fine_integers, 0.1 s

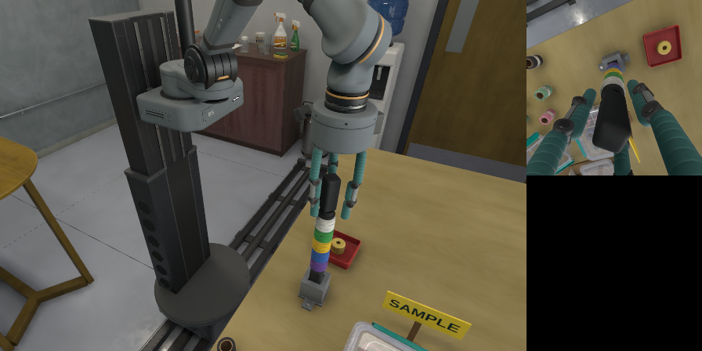R 573 -217 274, 1 -1 -100, -35 94 -1, 50. Camera 675 -681 654, -39 73 -57, 88 47 0
57337,-21746,27355,-5627,30833,-154,4978

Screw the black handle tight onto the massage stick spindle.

57265,-21780,27363,-8420,30192,-148,4982
